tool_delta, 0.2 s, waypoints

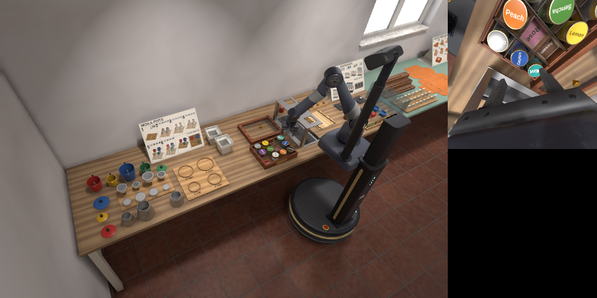R 482 1355 1476, 2 98 19, -99 0 11, 72. Base. Camera 1510, 1 72 70, 100 -1 0

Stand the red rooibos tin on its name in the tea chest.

R466500458501502503500 B500500500
